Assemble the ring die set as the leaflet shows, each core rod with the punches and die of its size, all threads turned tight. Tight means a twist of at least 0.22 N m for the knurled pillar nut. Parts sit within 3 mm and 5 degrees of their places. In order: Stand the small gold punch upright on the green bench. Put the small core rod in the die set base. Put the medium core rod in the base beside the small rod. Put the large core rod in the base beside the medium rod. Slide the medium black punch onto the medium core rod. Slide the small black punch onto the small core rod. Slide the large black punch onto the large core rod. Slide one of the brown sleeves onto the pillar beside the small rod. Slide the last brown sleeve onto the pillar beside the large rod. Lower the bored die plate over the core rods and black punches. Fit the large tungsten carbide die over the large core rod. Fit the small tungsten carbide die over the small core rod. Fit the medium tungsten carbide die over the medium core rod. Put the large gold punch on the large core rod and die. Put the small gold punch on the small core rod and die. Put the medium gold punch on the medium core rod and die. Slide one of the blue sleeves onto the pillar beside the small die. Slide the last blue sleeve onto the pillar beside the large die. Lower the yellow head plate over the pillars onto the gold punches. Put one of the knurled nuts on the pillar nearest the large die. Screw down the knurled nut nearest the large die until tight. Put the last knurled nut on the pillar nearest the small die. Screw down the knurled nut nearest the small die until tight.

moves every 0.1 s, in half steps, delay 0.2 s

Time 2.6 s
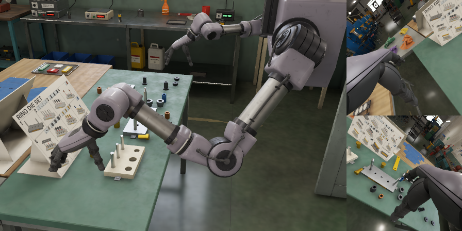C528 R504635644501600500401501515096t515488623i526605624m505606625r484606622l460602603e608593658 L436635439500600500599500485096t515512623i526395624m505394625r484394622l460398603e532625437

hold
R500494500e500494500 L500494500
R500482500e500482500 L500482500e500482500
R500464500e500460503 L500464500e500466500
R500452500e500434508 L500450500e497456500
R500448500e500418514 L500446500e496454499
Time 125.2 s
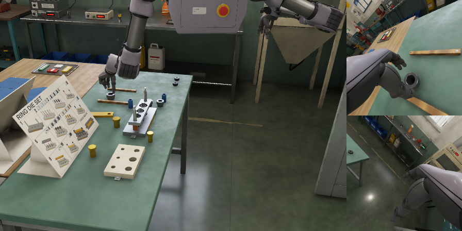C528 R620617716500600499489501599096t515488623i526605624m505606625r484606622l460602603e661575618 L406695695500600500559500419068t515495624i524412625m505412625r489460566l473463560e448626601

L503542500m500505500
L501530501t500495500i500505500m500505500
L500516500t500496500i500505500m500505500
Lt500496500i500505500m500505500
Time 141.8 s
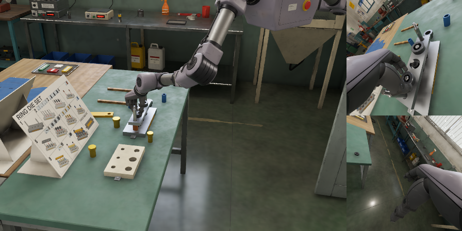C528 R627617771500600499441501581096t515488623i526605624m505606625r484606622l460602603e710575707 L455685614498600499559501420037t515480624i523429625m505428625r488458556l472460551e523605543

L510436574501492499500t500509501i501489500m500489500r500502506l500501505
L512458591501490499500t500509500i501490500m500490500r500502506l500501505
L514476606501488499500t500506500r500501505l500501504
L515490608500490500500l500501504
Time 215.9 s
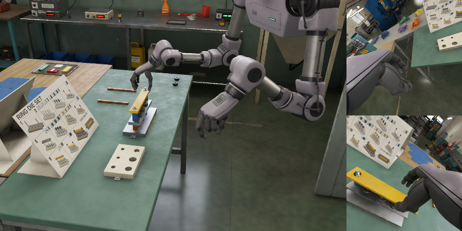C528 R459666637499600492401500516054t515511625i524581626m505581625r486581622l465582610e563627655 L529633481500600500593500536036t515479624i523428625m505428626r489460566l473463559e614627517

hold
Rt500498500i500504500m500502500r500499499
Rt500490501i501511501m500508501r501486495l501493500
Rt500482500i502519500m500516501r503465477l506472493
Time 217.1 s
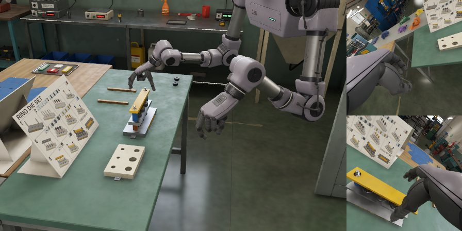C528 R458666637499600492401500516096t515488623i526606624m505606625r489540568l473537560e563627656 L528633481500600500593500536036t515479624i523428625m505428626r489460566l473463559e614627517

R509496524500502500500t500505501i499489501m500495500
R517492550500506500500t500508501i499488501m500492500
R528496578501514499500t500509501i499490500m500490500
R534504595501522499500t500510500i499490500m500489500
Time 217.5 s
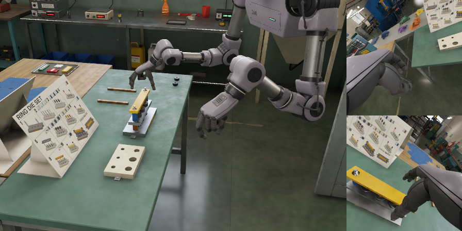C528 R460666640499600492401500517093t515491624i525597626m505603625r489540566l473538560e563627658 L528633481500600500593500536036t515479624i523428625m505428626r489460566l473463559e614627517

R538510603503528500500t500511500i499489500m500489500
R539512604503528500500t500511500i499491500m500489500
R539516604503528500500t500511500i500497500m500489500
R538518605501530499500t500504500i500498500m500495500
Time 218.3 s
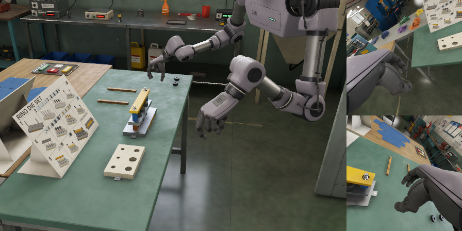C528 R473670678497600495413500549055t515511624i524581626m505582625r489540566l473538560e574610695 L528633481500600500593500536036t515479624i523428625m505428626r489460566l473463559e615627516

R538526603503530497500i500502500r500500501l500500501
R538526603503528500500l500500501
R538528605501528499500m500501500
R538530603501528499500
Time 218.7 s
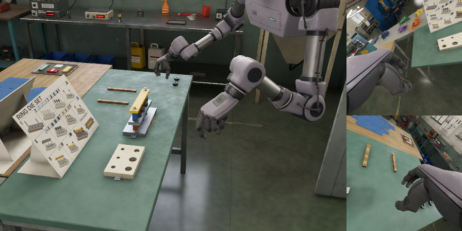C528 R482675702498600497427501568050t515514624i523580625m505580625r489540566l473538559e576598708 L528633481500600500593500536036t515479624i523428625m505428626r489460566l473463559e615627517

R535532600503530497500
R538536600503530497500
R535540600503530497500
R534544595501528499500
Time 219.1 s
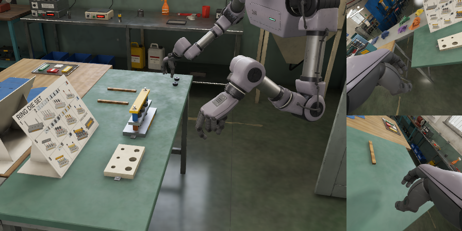C528 R489681721498600498440500580052t515514624i524580625m505580625r489540566l473538560e575591714 L528633481500600500593500536036t515479624i523428625m505428626r489460566l473463559e614627517

R531550584501526499500
R528552573501520499500
R517550550501514499500
R509544530
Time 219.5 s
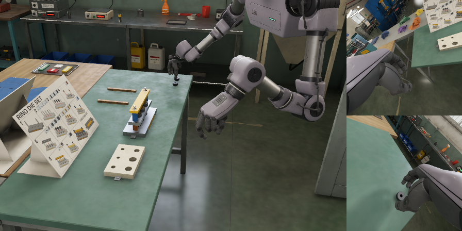C528 R496690741499600499457501590052t515514624i524580625m505580625r489540566l473538560e575594711 L528633481500600500593500536036t515479624i523428625m505428626r489460566l473463559e614627517

R504526510503502500500
hold
R500500500
hold
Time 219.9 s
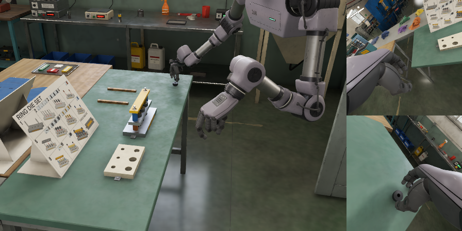C528 R499698748500600499463501593052t515514624i524580625m505580625r489540566l473538560e572602705 L528633481500600500593500536036t515479624i523428625m505428626r489460566l473463559e614627517

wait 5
R501502499
hold
hold
hold
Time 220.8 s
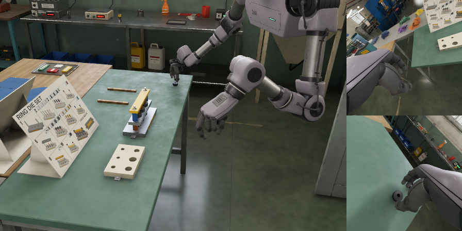C528 R499698748500600500463500593052t515514624i524580625m505580625r489540566l473538560e572602704 L528633481500600500593500536036t515479624i523428625m505428626r489460566l473463559e614627517

R501520501t500502500i500498500m500498500
R504540501t500505500i500495500m500495500
R503544497t500505500
R500530497t500505500i500495500m500495500
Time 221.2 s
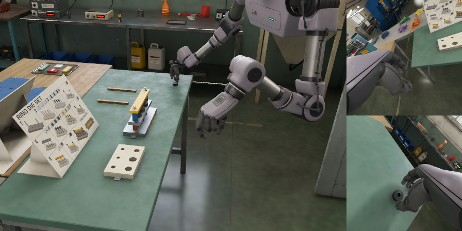C528 R499701749500600500463500593050t515514624i523579625m505579625r489540566l473538560e572603703 L528633481500600500593500536036t515479624i523428625m505428626r489460566l473463559e614627517

R499514501t500504500i500495500m500495500
Rt500504500i500495500m500495500
Rt500504500i500495500m500495500
Rt500504500i500495500m500495500
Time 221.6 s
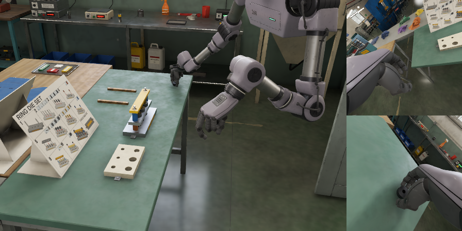C528 R499707748500600500463500593037t515520625i523573625m505573625r489540566l473538560e568609697 L528633481500600500593500536036t515479624i523428625m505428626r489460566l473463559e614627517

R500500500t500505500i500495500m500495500
Rt500505500i499494500m500495500
Rt500505499i500497499m500498499
Rt501517495i499492497m500493497r500500498l500500498
R501496499t502527491i499487496m500489495r500500497
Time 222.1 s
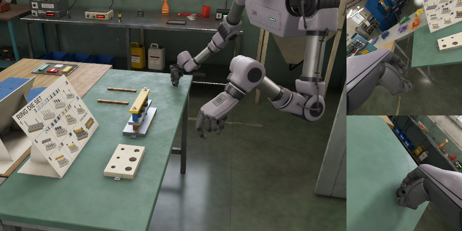C528 R499707748500600500463500593028t515524625i522567626m505567626r489540566l473538560e568609697 L528633481500600500593500536036t515479624i523428625m505428626r489460566l473463559e614627517

R500486500t503530489i499485495m500487494l500500497
R497466497i499484495m500485494r500500497
R492448489500496500500r500500497l500500498
R485436467500486500500l500500498
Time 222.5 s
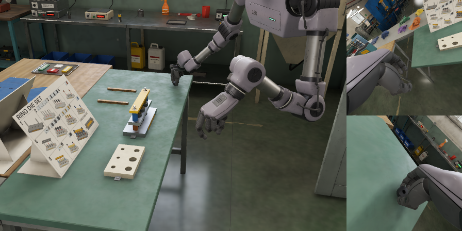C528 R499705748500600500464500593025t515527624i522567625m505567625r489540563l473538557e569608698 L528633481500600500593500536036t515479624i523428625m505428626r489460566l473463559e614627517

R476430443499478499500r500500497l500500498
R468432420499470499500
R464440410499468499500r500501497l500501498
R461448404497466500500
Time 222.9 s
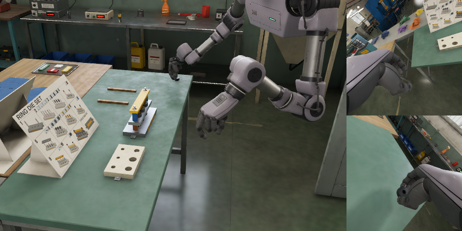C528 R496691740500600501454500589025t515527624i522567625m505567625r489540560l473538554e575598708 L529633481500600500593500536036t515479624i523428625m505428626r489460566l473463559e614627517

R459454403499466501500
R458456402500466500500r500501498l500501498
R461462402500468500500
R457464400497468500500
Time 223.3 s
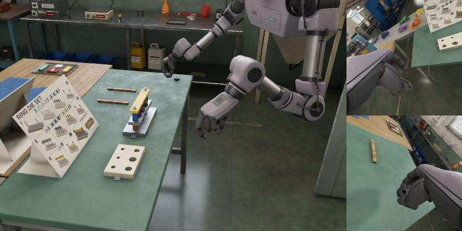C528 R488681720500600501434499575025t515527624i522567625m505567625r488541557l473539553e575592713 L528633481500600500593500536036t515479624i523428625m505428626r489460566l473463559e614627517

R457466400497468500500
R458468399500466500500
R458470399500466500500
R457472397500466500500
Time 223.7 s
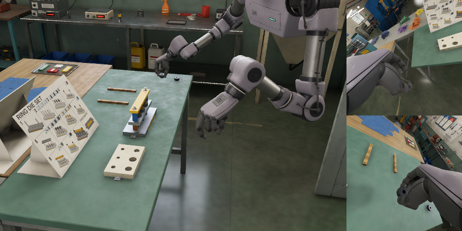C528 R480674702500600500420500560025t515527624i522567625m505567625r488542556l472539551e574596709 L528633481500600500593500536036t515479624i523428625m505428626r489460566l473463559e614627517

R458474399500468500500
R458476396500468500500
R457480397499468501500
R458484404499470501500
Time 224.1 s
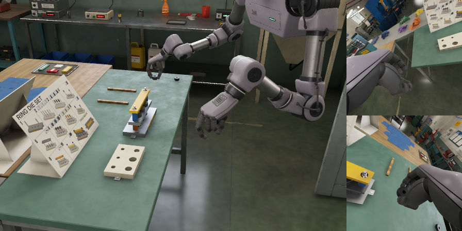C528 R471668678500600500407500536025t515527624i522567625m505567625r488542556l472539551e572609698 L528633481500600500593500536036t515479624i523428625m505428626r489460566l473463559e614627517

R465490414500476500500
R472498430500484500500
R478504449500492500500
R489504474
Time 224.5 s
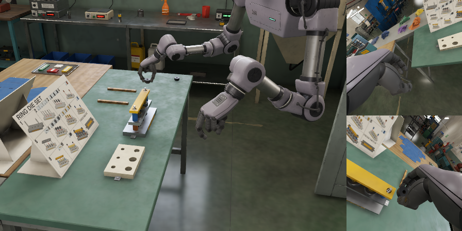C528 R463665659500600500402500517025t515527624i522567625m505567625r488542556l472539551e566620680 L528633481500600500593500536036t515479624i523428625m505428626r489460566l473463559e614627517

hold
hold
hold
hold
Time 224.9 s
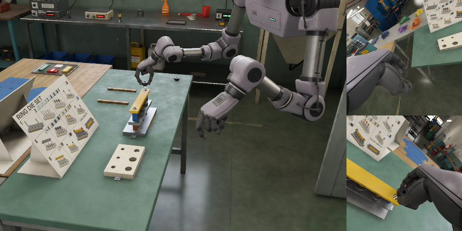C528 R460666654500600500401500515025t515527624i522567625m505567625r488542556l472539551e564623672 L528633481500600500593500536036t515479624i523428625m505428626r489460566l473463559e614627517

R501508499
R501516499t505528490r500501500l500501500
R501518499
R500518500
R500518500
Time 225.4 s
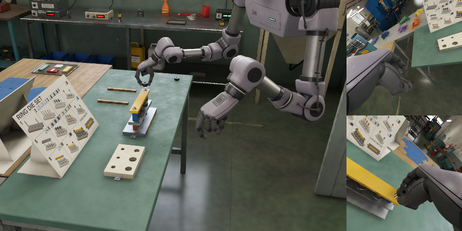C528 R461668654500600500401500515025t515527624i522567625m505567625r488542556l472540551e564624671 L528633481500600500593500536036t515479624i523428625m505428626r489460566l473463559e614627517

R500518500
R500512500
hold
hold
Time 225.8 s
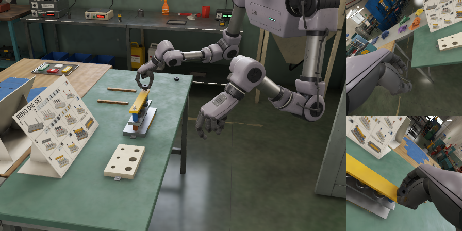C528 R461671654500600500401500515025t516527624i522567625m505567625r488543556l472540551e565624670 L528633481500600500593500536036t515479624i523428625m505428626r489460566l473463559e614627517

R500500500500504500500t503532487i499482494m500484493
R500500500500516500500t503533487m500483493
R500500500500550500500
R499500501500584500500
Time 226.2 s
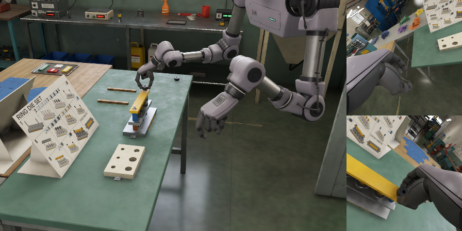C528 R461672654500600500402500518025t516527624i522567625m505567625r488543556l472540551e565624669 L528633481500600500593500536036t515479624i523428625m505428626r489460566l473463559e614627517

R497500500500600500500
R499500501500604500500
R499500501500606500500
R499500501501606499500
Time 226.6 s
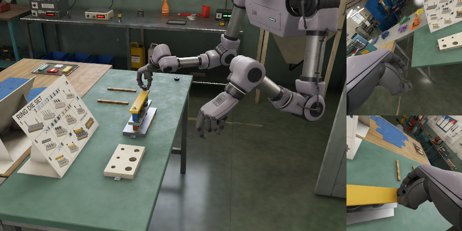C528 R460672654500600499421500562025t516526624i522566625m505566625r488543556l472540551e561627656 L528633481500600500593500536036t515479624i523428625m505428626r489460566l473463559e614627517

R499500501501606499500
R499500501501606499500
R499500501500604500500
R499500501500598500500
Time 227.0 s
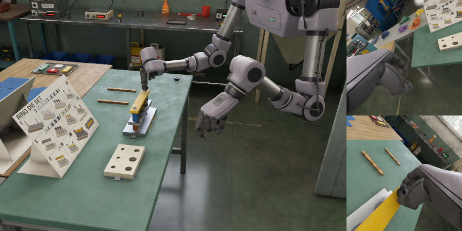C528 R460672654500600499494500600025t515526624i522566625m505566625r488543556l472540551e546625642 L528633481500600500593500536036t515479624i523428625m505428626r489460566l473463559e614627517

R499500501500564500500
R499500501500526497500
hold
hold
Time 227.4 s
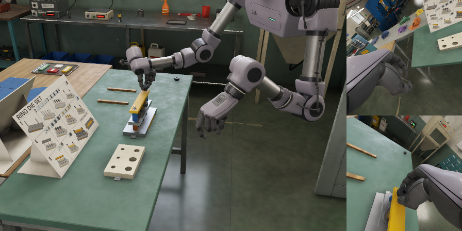C528 R460672654499600500547500588025t515527624i522566625m505567625r488543556l472540551e530617638 L528633481500600500593500536036t515479624i523428625m505428626r489460566l473463559e614627517

hold
hold
R500500500500494500500t502518495i499491498m500491497
R500500500500482500500t500499500i500499500m500499500
R500500500500448500500i500501500m500501500
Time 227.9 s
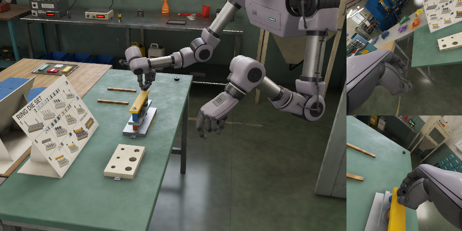C528 R460672654501600500547500588025t515527624i522566625m505567625r488543556l472540551e529617638 L528633481500600500593500536036t515479624i523428625m505428626r489460566l473463559e614627517

R500500500499412501500
R503500497500392500500t500501500i500501500m500501500
R503500497500388500500t500500499i500501500
R501500499500388500500t500496500i500504500m500505500
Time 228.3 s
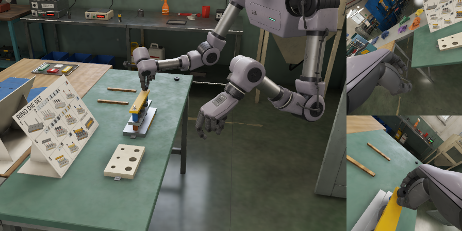C528 R460672654500600499505501600029t515524624i522568625m505568625r488543556l472540551e537621639 L528633481500600500593500536036t515479624i523428625m505428626r489460566l473463559e614627517

R503500500501386501500t500494500i501507500m500507500r500498505l500499504
R503500500500388503500i500505500m500505500r500499505
R501500499499388501500t500498500i500502500m500501500r500499505l500499504
R501500501499388501500r500499505l500499504
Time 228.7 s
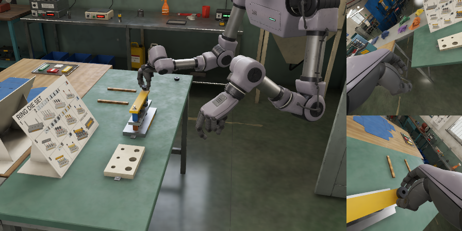C528 R460672654501600501431500573039t515520624i523574625m505574626r488541558l472539553e556627650 L528633481500600500593500536036t515479624i523428625m505428626r489460566l473463559e614627517

R501500501500386500500t500501500r500499505l500499504
R501500501499388499500l500499503
R500498500497386500500
R500498503497386500500
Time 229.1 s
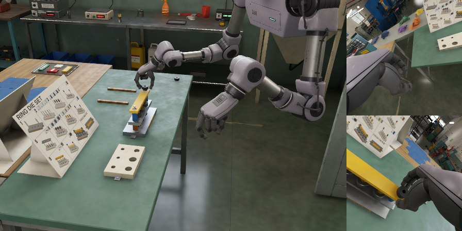C528 R461672654500600502400500502040t515519624i523574625m505574626r489540565l473538558e565624670 L529633481500600500593500536036t515479624i523428625m505428626r489460566l473463559e614627516

R501500504497388497500
R500500503497388497500
R499498501497390497500
R499498501497386497500
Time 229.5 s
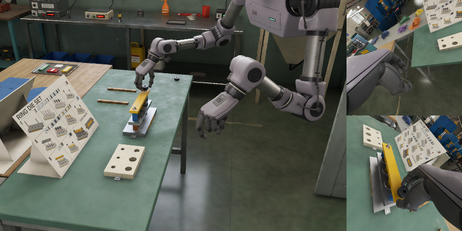C528 R461672654500600502429501429039t515520624i523574625m505574626r489540566l473538559e557613689 L528633481500600500593500536036t515479624i523428625m505428626r489460566l473463559e614627517

R497498500497388497500
R497498500497386497500
R499498499500388497500
R499498499501386496500
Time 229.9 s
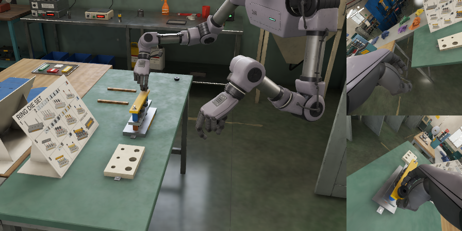C528 R461672655499600501492501400039t515520624i523574625m505574626r489540566l473538559e539609685 L528633481500600500593500536036t515479624i523428625m505428626r489460566l473463559e614627517

R500498497501394496500
R501496496500432494500
R501496499501474496500
hold
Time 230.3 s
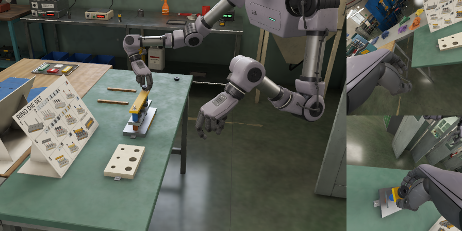C528 R460672654499600499570500428039t515520624i523574625m505574626r489540566l473538559e520607665 L528633481500600500593500536036t515479624i523428625m505428626r489460566l473463559e614627517

hold
R501500499501506499500t500501500i500498500m500498500
R501500499500518500500t500505500i499495500m500494500
R501502501500552500500t500508500i499492500m500491500
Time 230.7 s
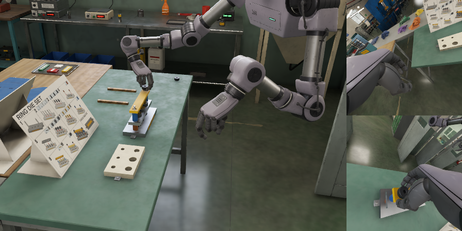C528 R460672654500600500573500432039t515520624i523574625m505574626r489540566l473538559e517605661 L528633481500600500593500536036t515479624i523428625m505428626r489460566l473463559e614627517

R501502501501588501500t500510500i500495500m500494500
R503500503499610501500t500504500i500499500m500499500
R501500501497614503500t501505499i500495499m500495498
R501500501497612503500t503518494i499488497m500488495r500500498l500500498
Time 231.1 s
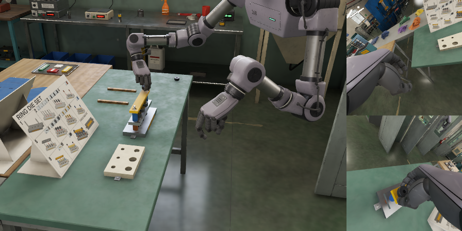C528 R461672654500600501537501407028t514526625i522569626m505569626r489540566l473538559e524608670 L528633481500600500593500536036t515479624i523428625m505428626r489460566l473463559e614627517

R501498499497612503500t504529489i498482494m500481492r500500497
R501498499497612503500t504531488i498481494m500481492l500500497
R501498499497614503500t504532487i498480494m500481492r500500497
R500496497499612504500r500500497l500500498
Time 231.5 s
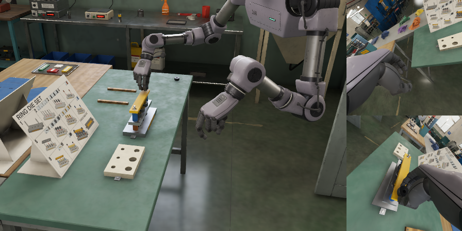C528 R461672654501600501459501409025t514528624i522568625m505568626r489540563l473538557e544610688 L528633481500600500593500536036t515479624i523428625m505428626r489460566l473463559e615627516

R500496497500612503500t505531488i498481494l500500498
R499496499500614503500t505529489i499482494m500482493r500501497l500500498
R499496499500612503500t505527490i499483495m500483493l500501498
R497496500501614504500t505525491i499484495m500484494r500501497l500501498
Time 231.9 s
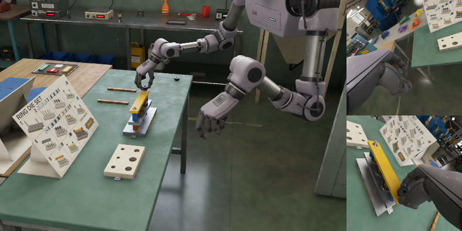C528 R461672654501600500406501467025t514528624i522568626m505568626r489540560l473538555e560616685 L529633481500600500593500536036t515479624i523428625m505428626r489460566l473463559e614627517

R497496500501614501500t504523492i499485496m500485494l500501498
R497496500503612500500i499486496m500487495r500501498l500501498
R497496500503612500500t503522493
R497496500503614500500t502522493m500488495r500501499l500501499
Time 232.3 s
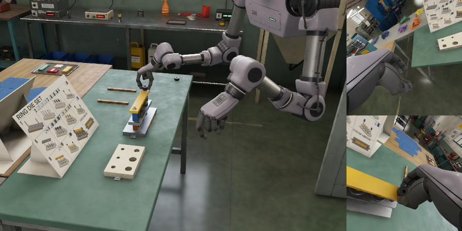C528 R461673654501600498410501544025t515527624i522568626m505567626r488542557l473539552e564626664 L529633481500600500593500536036t515479624i523428625m505428626r489460566l473463559e614627517

R497496500503614500500i499487496
R496496501503612500500
R496496501503612500500
R497496503503614500500t503523492i499487496
